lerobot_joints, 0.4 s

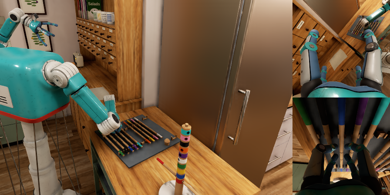R joints 10 35 -30 104 -152 107 -72, 322 -338 876, -12 -22 -97, 30 -94 18, 27, tips 0 -21 123, 20 0 123, 0 20 123, -20 0 123. L joints 70 67 -12 128 -77 76 -56, 360 146 1455, 43 -72 -55, -80 -59 14, 126, tips 0 73 123, 73 0 123, 0 -73 123, -73 0 123. Torso joints 624. Base. Camera -629 -966 1628, 84 36 -41, 40 -91 2
{"right_j1.pos": 10.3, "right_j2.pos": 34.6, "right_j3.pos": -29.6, "right_j4.pos": 104.4, "right_j5.pos": -151.6, "right_j6.pos": 107.4, "right_j7.pos": -72.4, "right_grip.pos": 22, "right_thumb_x.pos": 0.0, "right_thumb_y.pos": -20.5, "right_thumb_z.pos": 123.2, "right_index_x.pos": 20.1, "right_index_y.pos": 0.0, "right_index_z.pos": 123.1, "right_middle_x.pos": 0.0, "right_middle_y.pos": 20.0, "right_middle_z.pos": 123.3, "right_ring_x.pos": -20.0, "right_ring_y.pos": 0.0, "right_ring_z.pos": 123.0, "left_j1.pos": 70.0, "left_j2.pos": 67.1, "left_j3.pos": -12.0, "left_j4.pos": 128.2, "left_j5.pos": -77.2, "left_j6.pos": 76.2, "left_j7.pos": -55.7, "left_grip.pos": 100, "left_thumb_x.pos": 0.0, "left_thumb_y.pos": 72.7, "left_thumb_z.pos": 123.1, "left_index_x.pos": 72.8, "left_index_y.pos": 0.0, "left_index_z.pos": 123.1, "left_middle_x.pos": 0.0, "left_middle_y.pos": -72.8, "left_middle_z.pos": 123.1, "left_ring_x.pos": -72.8, "left_ring_y.pos": 0.0, "left_ring_z.pos": 123.1, "t1.pos": 623.5, "forward.pos": 0.0, "left.pos": 0.0, "turn_left.pos": 0.0}

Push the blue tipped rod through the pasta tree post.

{"right_j1.pos": 12.6, "right_j2.pos": 37.2, "right_j3.pos": -35.7, "right_j4.pos": 100.7, "right_j5.pos": -148.7, "right_j6.pos": 101.7, "right_j7.pos": -68.9, "right_grip.pos": 21, "right_thumb_x.pos": 0.0, "right_thumb_y.pos": -20.7, "right_thumb_z.pos": 123.1, "right_index_x.pos": 20.4, "right_index_y.pos": 0.0, "right_index_z.pos": 123.2, "right_middle_x.pos": 0.0, "right_middle_y.pos": 20.3, "right_middle_z.pos": 123.4, "right_ring_x.pos": -19.8, "right_ring_y.pos": 0.0, "right_ring_z.pos": 123.3, "left_j1.pos": 70.0, "left_j2.pos": 67.1, "left_j3.pos": -11.9, "left_j4.pos": 128.1, "left_j5.pos": -77.2, "left_j6.pos": 76.2, "left_j7.pos": -55.7, "left_grip.pos": 100, "left_thumb_x.pos": 0.0, "left_thumb_y.pos": 72.7, "left_thumb_z.pos": 123.1, "left_index_x.pos": 72.8, "left_index_y.pos": 0.0, "left_index_z.pos": 123.1, "left_middle_x.pos": 0.0, "left_middle_y.pos": -72.8, "left_middle_z.pos": 123.1, "left_ring_x.pos": -72.8, "left_ring_y.pos": 0.0, "left_ring_z.pos": 123.1, "t1.pos": 623.5, "forward.pos": 0.3, "left.pos": 0.0, "turn_left.pos": 0.0}
